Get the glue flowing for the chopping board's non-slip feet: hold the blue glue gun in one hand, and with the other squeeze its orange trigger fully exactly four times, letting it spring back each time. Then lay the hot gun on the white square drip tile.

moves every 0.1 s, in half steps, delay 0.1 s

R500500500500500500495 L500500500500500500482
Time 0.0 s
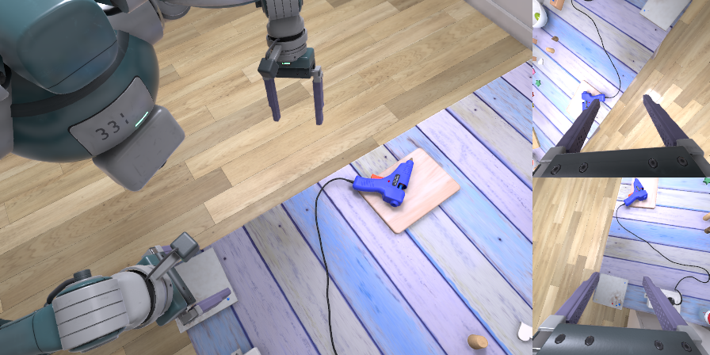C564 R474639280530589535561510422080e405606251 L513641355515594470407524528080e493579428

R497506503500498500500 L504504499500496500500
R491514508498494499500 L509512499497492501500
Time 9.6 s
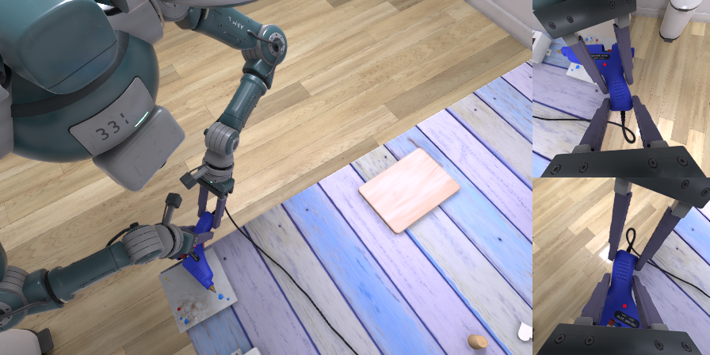C564 R456698314523590537593491465039e393634268 L459697321476586455421509560040e496629396

hold
hold
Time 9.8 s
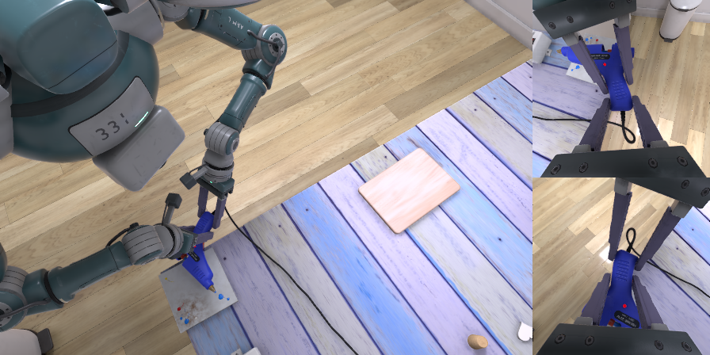C564 R456698314523590537593491465039e393634267 L459697321476586455421509560040e496629396

hold
hold
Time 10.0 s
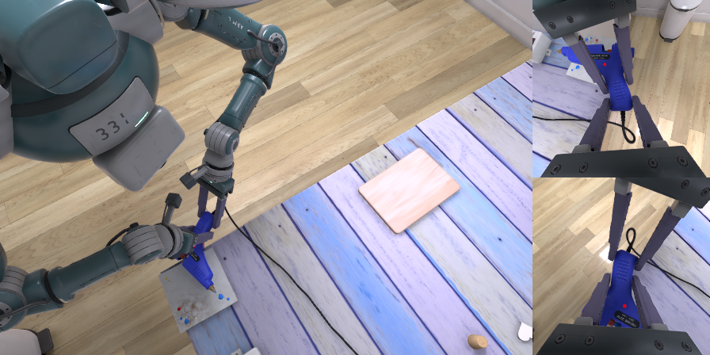C564 R456698314523590537593491465039e393634268 L459697321476586455421509560040e496629396

R499500497
R496500499
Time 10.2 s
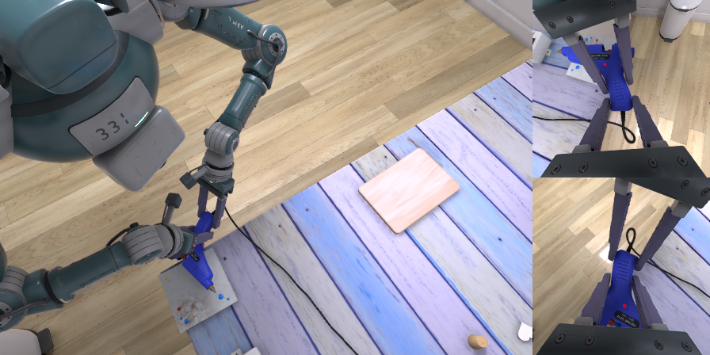C564 R456698314523590537593491465039e393634268 L459697321476586455421509560040e496629396

hold
hold
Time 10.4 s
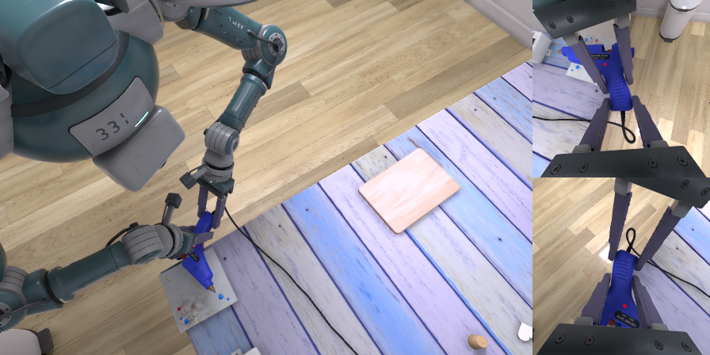C564 R455698314523590537593491465039e393634267 L459697321475586455421509560040e496629396

hold
R499500497500500500536
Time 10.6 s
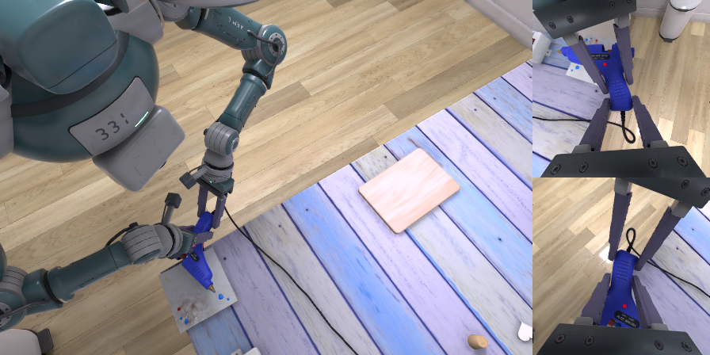C564 R455698314523590537593491465039e392634268 L459697321475586455421509560040e496629396

hold
hold
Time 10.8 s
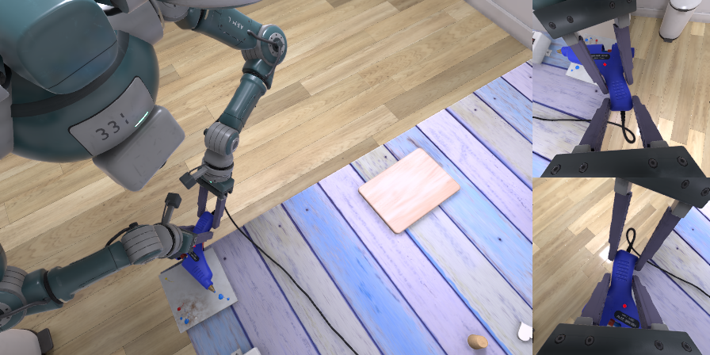C564 R455698314523590537593491465039e392634268 L459697321475586455421509561040e496629396

hold
hold
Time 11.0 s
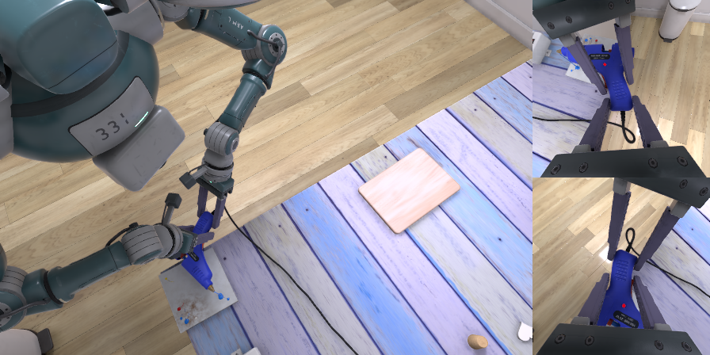C564 R455698314523590537593490465054e392634267 L458697321475586455421509561040e496629396

hold
hold
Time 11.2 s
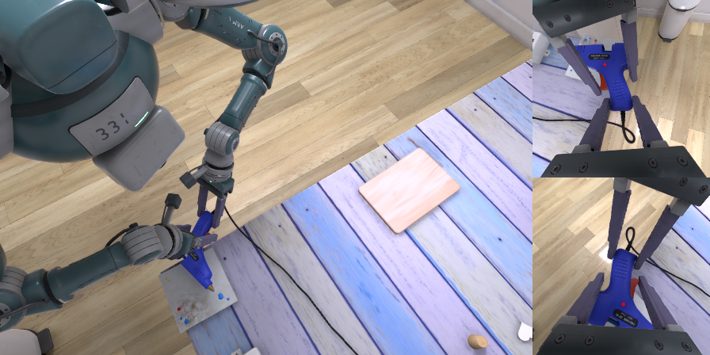C564 R455698314523590537593490465067e392634267 L459697321475586455421509561040e496629396

hold
hold
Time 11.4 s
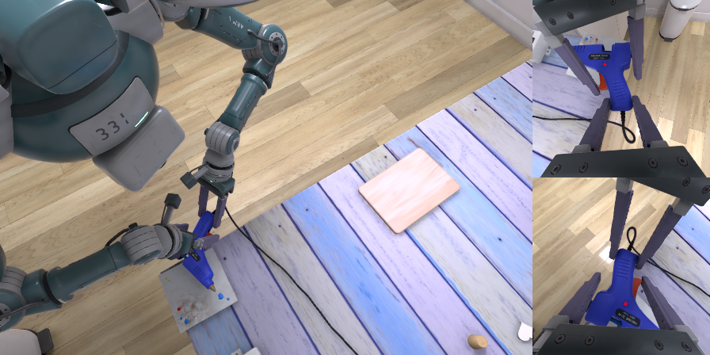C564 R455698314523590537593491465075e392634267 L459697321476586455421509560040e496629396

R500500500500500500460
R500500500500500500460
R500500500500500500460
hold
